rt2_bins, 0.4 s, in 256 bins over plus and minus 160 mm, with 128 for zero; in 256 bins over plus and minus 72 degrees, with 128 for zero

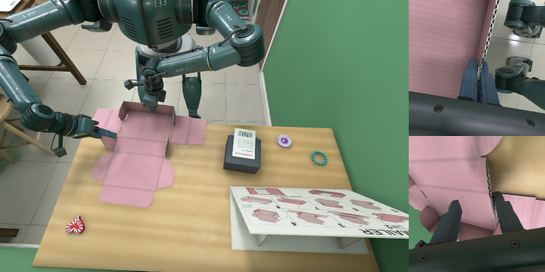R 477 -136 61, -20 49 -85, -10 -87 -48, 45. L 326 -1 34, 2 -24 -97, -99 9 -4, 3. Base. Camera 793 223 670, -48 -1 -88, -3 100 1

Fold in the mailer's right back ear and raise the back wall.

0 135 163 122 103 155 133 152 128 128 128 128 128 128 255 128 128 128
